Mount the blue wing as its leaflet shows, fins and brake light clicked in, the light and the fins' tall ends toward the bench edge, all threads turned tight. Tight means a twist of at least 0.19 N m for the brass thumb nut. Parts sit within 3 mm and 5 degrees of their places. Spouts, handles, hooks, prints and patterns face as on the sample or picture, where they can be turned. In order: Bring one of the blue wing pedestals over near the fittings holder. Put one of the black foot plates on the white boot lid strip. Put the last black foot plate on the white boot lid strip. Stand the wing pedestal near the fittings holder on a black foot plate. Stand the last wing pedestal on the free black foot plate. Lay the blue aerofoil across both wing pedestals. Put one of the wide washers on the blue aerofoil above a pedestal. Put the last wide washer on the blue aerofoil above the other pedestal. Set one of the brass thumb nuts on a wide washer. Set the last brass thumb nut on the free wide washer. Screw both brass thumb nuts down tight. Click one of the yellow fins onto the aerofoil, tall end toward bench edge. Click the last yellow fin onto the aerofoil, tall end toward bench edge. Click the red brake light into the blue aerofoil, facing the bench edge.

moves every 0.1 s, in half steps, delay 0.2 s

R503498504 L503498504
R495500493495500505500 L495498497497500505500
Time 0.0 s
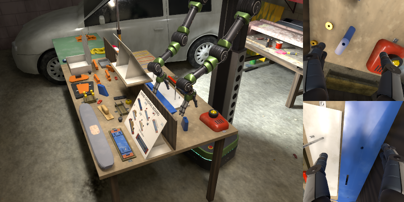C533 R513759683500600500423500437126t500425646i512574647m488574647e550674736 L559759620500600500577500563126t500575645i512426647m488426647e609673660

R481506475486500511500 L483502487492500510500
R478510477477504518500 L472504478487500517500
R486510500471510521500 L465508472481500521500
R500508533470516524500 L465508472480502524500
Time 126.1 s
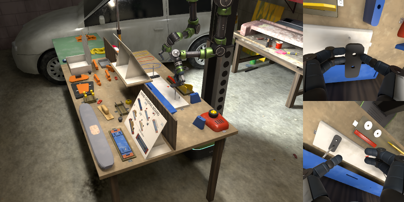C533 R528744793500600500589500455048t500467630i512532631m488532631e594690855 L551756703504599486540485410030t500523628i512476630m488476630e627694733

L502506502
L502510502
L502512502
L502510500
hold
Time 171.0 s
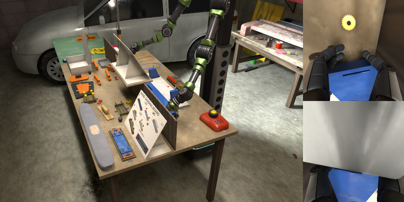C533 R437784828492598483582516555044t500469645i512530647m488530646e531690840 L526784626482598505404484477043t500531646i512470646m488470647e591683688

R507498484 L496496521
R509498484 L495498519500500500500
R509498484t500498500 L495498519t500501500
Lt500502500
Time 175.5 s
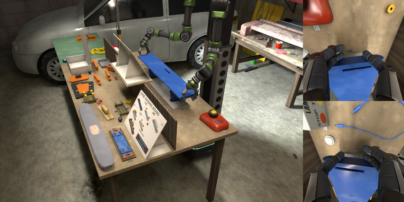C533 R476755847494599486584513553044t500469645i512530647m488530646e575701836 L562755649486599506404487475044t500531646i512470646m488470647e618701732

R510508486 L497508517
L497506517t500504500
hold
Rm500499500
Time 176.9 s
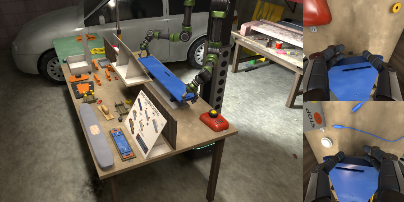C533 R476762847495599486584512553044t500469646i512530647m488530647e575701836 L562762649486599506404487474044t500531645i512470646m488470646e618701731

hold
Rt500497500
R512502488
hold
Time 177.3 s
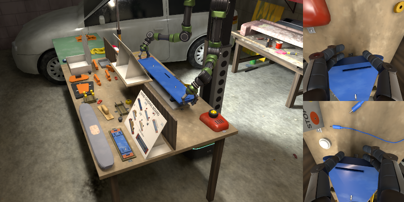C533 R475765847495599486584512553044t500469646i512530647m488530647e574701836 L562765649486599506404487475044t500531645i512470646m488470647e618701731

hold
R505502493498496500500t500497500 L500500510500506502500
R502500502496496503500 L502500502501506504500
R496496511497496505500m500500501 L507496493499506504500t500503500
R493488517m500500501 L509486484497504505500
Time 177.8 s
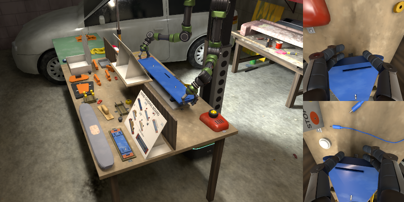C533 R475765847495599485584513553044t500469646i512530647m488530647e574701836 L562765649485599506404487475044t500532645i512470646m488470647e618701731

R491462518499496504500 L509462480497504505500
R493438516t500501500m500500499 L507438483t500499500m500499500
R496426511t500502500m500500499 L505428491t500497500
R501430504t500503500 L504430497500500500500
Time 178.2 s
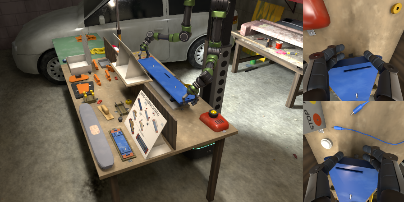C533 R474764849493598484583515554046t500466646i512530647m488530647e573701837 L563764648483598505404485477046t500534645i512470646m488471646e617701730

R502450502t500502500 L502450500
hold
hold
hold
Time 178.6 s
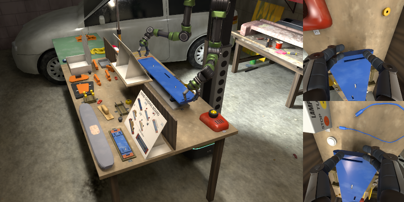C533 R474753850492598483582516555044t500468646i512530647m488530646e573701837 L563753646482598505404484477044t500532645i512470646m488470646e617701730

hold
hold
Rt500494502i500506502m500507502
Rt500481504i500519504m500521504
Rt500465502i500534502m500530503
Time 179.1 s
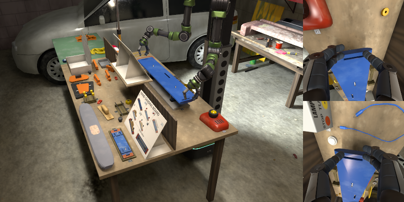C533 R474752850492598483582516555044t500469646i512530647m488530646e573701837 L563752646483598505404484477044t500532645i512470646m488470646e617701729

Rt500465498i500536498m500537498 L502498502
Ri500523497
Rt500486496i500514496
Rm500506498
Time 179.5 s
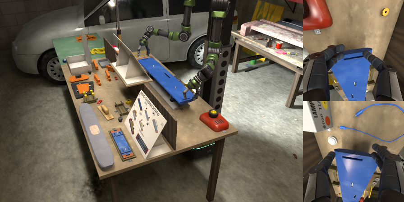C533 R474752850492598483582516555103t500439649i512560650m488558650e573701837 L563752646483598505404484477044t500532645i512470646m488470646e617701729

Ri500504499
R504496497t500504500i500497500m500497500
R509484484502496500500t500513500i500488500m500488500
R516466465502490500500
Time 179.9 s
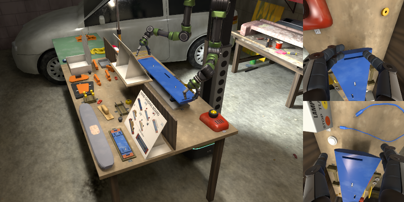C533 R474752850492598483582516555126t500425645i512573647m488573647e573701837 L563752646483598505404484477044t500532645i512470646m488470646e617701729

R528444440504484499500t500511500i500490500m500489500
R539428418506478497500t500512500i500489500m500490500
R552422404506474497500t500512500i500489500m500489500
R563424398508470497500t500512500i500489500m500489500
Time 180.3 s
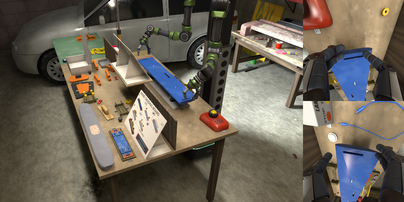C533 R476748845493599484580515559106t500438645i512561647m488561647e575701836 L563752646483598505404484477044t500532645i512470646m488470646e617701729

R580436399508470497500t500511497i500489499m500490500
R592450401508468497500t500512492i500489494m500489495
R606468407508468499500t500513487i500488490m500489491
R615484411506468499500t500511486i500488485m500487485
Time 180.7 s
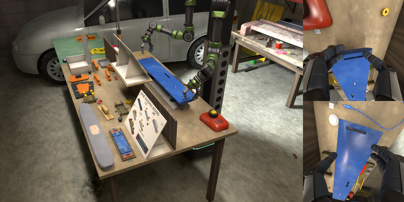C533 R485736829497599488570511571079t500452645i512548647m488549647e582700835 L563752646483598505404484477044t500532645i512470646m488470646e617701729

R620504418506468499500t500504493i500496493m500496493
R623520424506470499500t500503495i500496493m500496493
R621544434506472499500t500501499i500499500m500501500
R616562443506476499500t500505498i500496499m500496499
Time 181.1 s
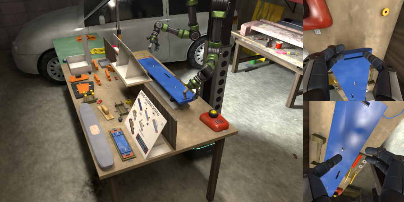C533 R502732814499600493557507582050t500466631i512533634m488534635e596698837 L564752646483598505404484477044t500532645i512470646m488470646e617701729

R610582457504480499500t500501500i500499500m500499500
R604596466504482499500t500504498i500497498m500496498
R599606473502484500500t500498500i500501498m500500497
R595610475502484500500
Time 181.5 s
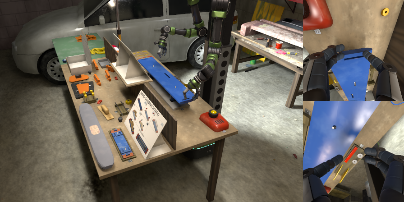C533 R521741804500600497544503590046t500469630i512531633m488532634e610693847 L564752646482598505404484477044t500532645i512470646m488470646e617701729

R596612477502484500500
R594612478502484502500
R590610478502486502500
R582606482502488502500
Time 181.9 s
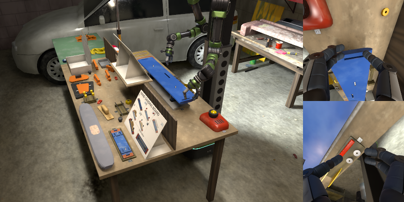C533 R536758800501600499536501593047t500467629i512532631m488532631e615688860 L564752646482598505404484477044t500532645i512470646m488470646e617701729

R559594488502490500500
R537578492
R517550495
hold
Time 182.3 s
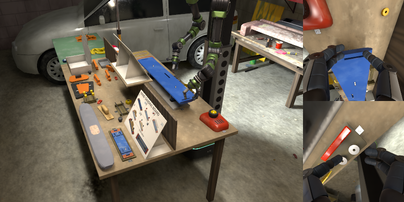C533 R549776796500600501529499596048t500467629i512532631m488532631e607687873 L564752646482598505404484477044t500532645i512470646m488470646e617701729

hold
hold
hold
R500512502
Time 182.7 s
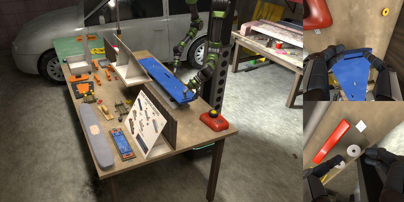C533 R551782796501600501528499596048t500467629i512532631m488532631e604688873 L563752646482598505404484477044t500532645i512470646m488470646e617701729

R500522502
R500532502
R500532500
hold
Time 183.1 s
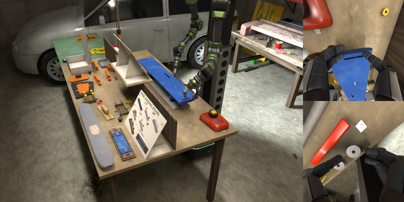C533 R551784796501600501528499596048t500467629i512532631m488532631e604689872 L564752646482598505404484477044t500532645i512470646m488470646e617701729

R500512500
hold
hold
hold
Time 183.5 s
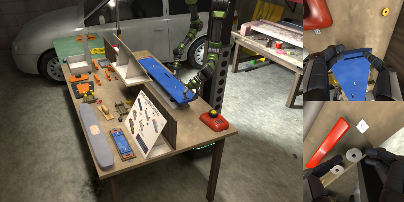C533 R551788796501600501528499596048t500467629i512532631m488532631e603690871 L564752646482598505404484477044t500532645i512470646m488470646e617701729

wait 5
R500500502t500505500i500495500m500495500
hold
Rt500505500i500495500
Rt500505500i500495500m500495500
Rt500505500i500495500m500495500
Rt500505500i500495500m500495500
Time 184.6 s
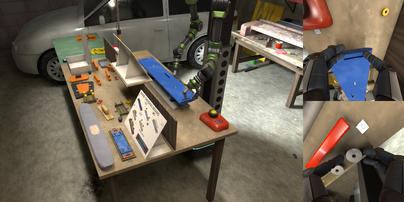C533 R551788796501600501528499596039t500471630i512528631m488528631e603690871 L564752646482598505404484477044t500532645i512470646m488470646e617701729

Rt500505500i500495500m500495500
Rt500505500i500495500m500495500
Rt500501500i500499500m500495500
Rt500501499i500499499m500499499
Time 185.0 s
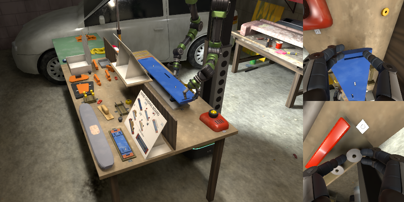C533 R551788796501600501528499596028t500477630i512523631m488523631e603690871 L564752646482598505404484477044t500532645i512470646m488470646e617701729

Rt500503498i500497498m500498498
Rt500504498
R500494500m500498499
R500482500t500503499m500498499
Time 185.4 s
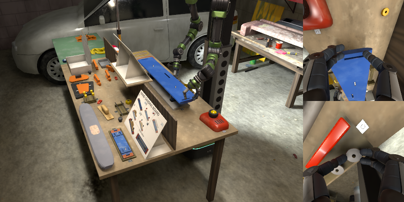C533 R551788796501600501528499596026t500478629i512522631m488521631e603690871 L564752646482598505404484477044t500532645i512470646m488470646e617701729

R500470500t500503499i500497499m500497499
R500460500
R500462502
R500474502t500504498i500497499
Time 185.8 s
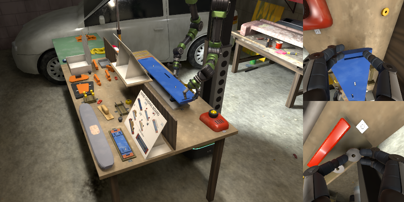C533 R551786796501600501528499596024t500480628i512521630m488521630e603689871 L564752646482598505404484477044t500532645i512470646m488470646e617701729

hold
hold
Ri500496499
Rm500496499
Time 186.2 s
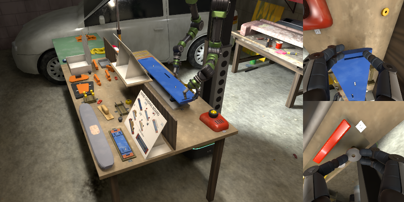C533 R551781796501600501528499596024t500480629i512521630m488521630e605688873 L564752646482598505404484477044t500532645i512470646m488470646e617701729

R500496500t500505498
R492480501
R484458501498500500500
R472430503
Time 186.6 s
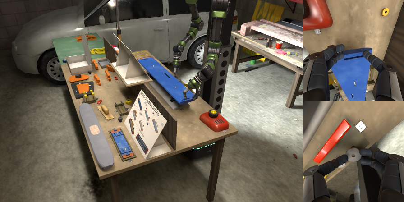C533 R551781796501600501528499596024t500480629i512521630m488521630e605688873 L564752646482598505404484477044t500532645i512470646m488470646e617701729

R460406503
R448392503498500500500
R436390503498500500500
R416406504496500501500
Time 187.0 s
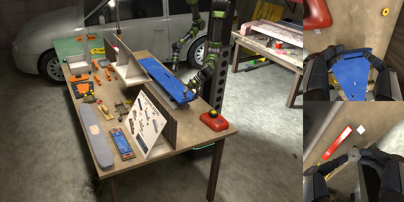C533 R548774796501600500528500596023t500480629i512521630m488521630e609687871 L564752646482598505404484477044t500532645i512470646m488470646e617701729

R395428506
R380456509496500501500
R371476508496500501500
R371490508496500501500
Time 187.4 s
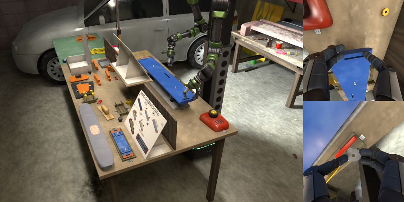C533 R535756796500600498528502596023t500480629i512521630m488521630e612690859 L564752646482598505404484477044t500532645i512470646m488470646e617701729

R378496509496500501500
R396498508
R422498505498500500500
R452498504
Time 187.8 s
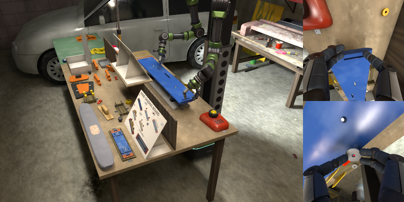C533 R514753797500600496528504596023t500480629i512521630m488521630e601697845 L563752646482598505404484477044t500532645i512470646m488470646e617701729

hold
hold
hold
hold
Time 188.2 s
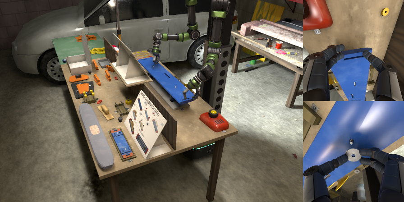C533 R504753798500600495528505596023t500480629i512521630m488521630e592699841 L563752646483598505404484477044t500532645i512470646m488470646e617701729

hold
R500496502 L500494502
R502482502e500482500 L500482502e500482500
R502468502e500468500 L502468502e500468500
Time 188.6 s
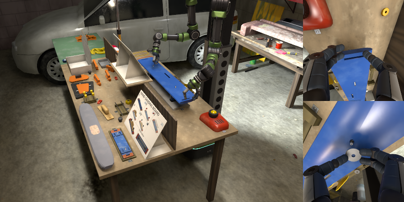C533 R504753798500600495528505596023t500480629i512521630m488521630e592699841 L563752646482598505404484477044t500532645i512470646m488470646e617701729

R502460502e500458500 L502460502e500458500
R502468502e500464500 L502466502e500464500
hold
hold
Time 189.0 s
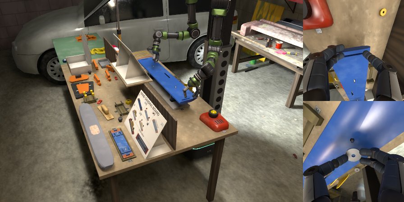C533 R504749798500600495528505596023t500480629i512521630m488521630e592695841 L563747646482598505404484477044t500531645i512470646m488470646e617697729

hold
hold
hold
Lt500505502i500494502m500495502
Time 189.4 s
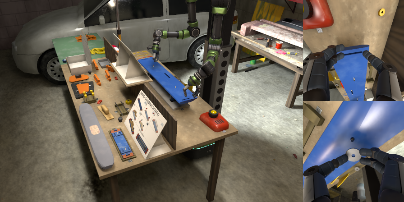C533 R504747798500600495528505596023t500480629i512521630m488521630e592693841 L563746646483598505404484477044t500531645i512470646m488470646e617694729

Lt500516504i500482504m500482504
Lt500532502i500466502m500467502
Lt500534500i500464499m500464499
Lt500529496i500476497m500476497
Li500485497m500485497
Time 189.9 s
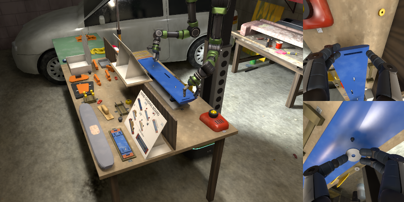C533 R504747798500600495528505596023t500480629i512521630m488521630e592693841 L563746646482598505404484477075t500546649i512454650m488454650e617694729

Lm500493498
hold
L501498504t500497500i500503500m500502500
L494494521500506500500t500488500i500512500m500511500
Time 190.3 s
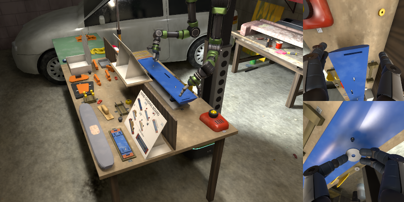C533 R504747798500600495528505596023t500480629i512521630m488521630e592693841 L563746646483598505404484477126t500574646i512427647m488428647e617694729

L482490546500514498500t500488500
L467484579499524496500t500489500i500510499m500510499
L453480606497532496500t500489499i500510499m500510499
L447478625497536494500t500489500i500511500m500510500
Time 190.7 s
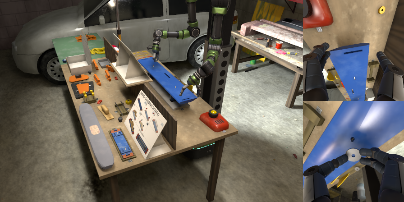C533 R504747797500600495528505596023t500480629i512521630m488521630e592693841 L562745649483598506403484480112t500565646i512436647m488436647e618694731

L444476635497540496500t500489500i500512500m500511500
L449478641497540496500t500488498i500512499m500512500
L458482643497542496500t500488494i500511495m500511496
L467486648497540496500t500488489i500512489m500512491
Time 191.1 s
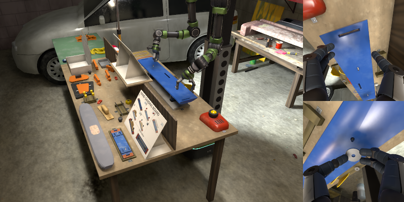C533 R504747798500600495528505596023t500480629i512521630m488521630e592693841 L554742667487599507401487498088t500553646i512448647m488447647e621694738

L475490650499540496500t500488486i500512485m500513485
L484494651497540496500t500496499i500502500m500502500
L490496652497540496500t500499498i500500498m500500498
L494498653497540496500t500499499i500500499m500500499
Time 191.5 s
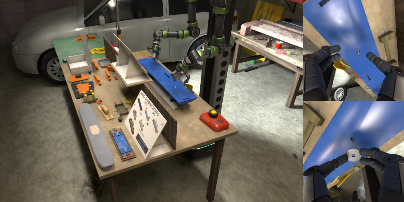C533 R504747798500600495528505596023t500480629i512521630m488521630e592693841 L548740690491599507403490520056t500537636i512465637m488464639e629693745

L496500653497540496500t500493495i500507495m500507495
L498508651498538498500t500499497i500501497m500501497
L502520650498538498500t500500499i500500499m500500499
L509536645498536498500t500496498i500503499m500503499
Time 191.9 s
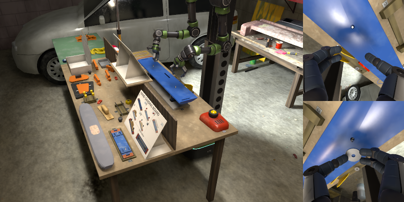C533 R504747798500600495528505596023t500480629i512521630m488521630e592693841 L546739714496600506409493542050t500534633i512467634m488466636e639691747

L514552642498534498500t500501500i500499500m500499500
L521566634498530498500t500496498i500503499m500503499
L526578627498528498500t500494497i500505498m500505498
L529588621498526498500t500491496i500507498m500507498
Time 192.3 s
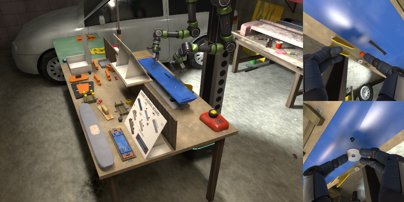C533 R504747798500600495528505596023t500480629i512521630m488521630e592693841 L547744737498600504420496559045t500531631i512469633m488468634e647690740

L531592619498526500500t500504500i500498498m500499497
L531594619498526500500t500507501
L531594619498526500500
L530594615498526500500
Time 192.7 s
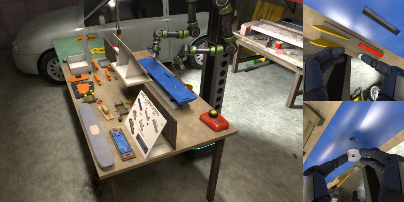C533 R504747798500600495528505596023t500480629i512521630m488521630e592693841 L551757757500600502429499571036t500526628i512473631m488472632e648690731

L529594607498524500500
L522586579500518500500
L513576551
L508552525
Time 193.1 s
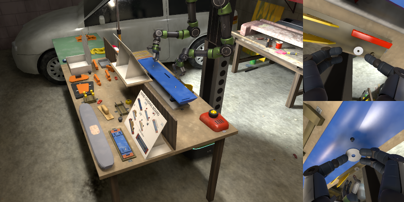C533 R504747798500600495528505596023t500480629i512521630m488521630e592693841 L556772775500600500440500580048t500533630i512468631m488468631e641691724

L504528511
R502498500
hold
hold
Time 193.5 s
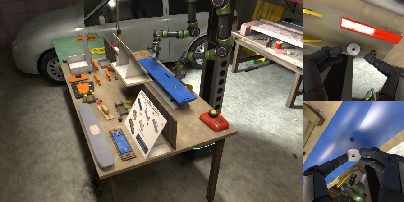C533 R504747798500600495528505596023t500480629i512521630m488521630e592693841 L557781781500600500444500583048t500533630i512468631m488468631e635692725

L500500500
L500506500
L498516500500502500500
L498528500
L498532500
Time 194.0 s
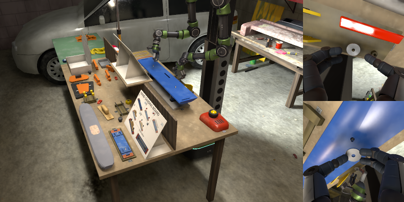C533 R504747798500600495528505596023t500480629i512521630m488521630e592693841 L558782782500600500444500583048t500533630i512468631m488468631e635693725

L500530500
hold
hold
L500502500
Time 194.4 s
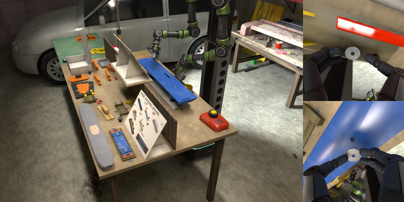C533 R504747798500600495528505596023t500480629i512521630m488521630e592693841 L557787782500600500445500583048t500533630i512468631m488468631e633693727

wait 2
Lt500497500i500503500m500503500
Lt500495500i500505500m500505500
Lt500495500
Lt500495500i500505500m500505500
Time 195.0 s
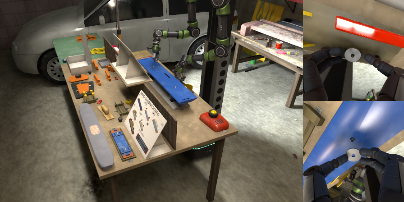C533 R504747798500600495528505596023t500480629i512521630m488521630e592693841 L557788782500600500445500583047t500533630i512468631m488468631e632693727

Lt500495500i500505500m500505500
Lt500495500i500505500m500505500
Lt500495500i500505500m500505500
Lt500495500i500505500m500505500
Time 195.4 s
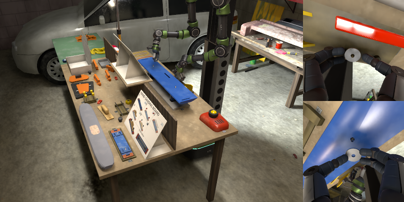C533 R504747798500600495528505596023t500480629i512521630m488521630e592693841 L557788782500600500445500583035t500527630i512474631m488474631e632693727

Lt500497500i500505500m500502500
Lt500501500i500505500m500500499
Lt500498499i500501499m500502499
Lt500495497i500502498m500504498
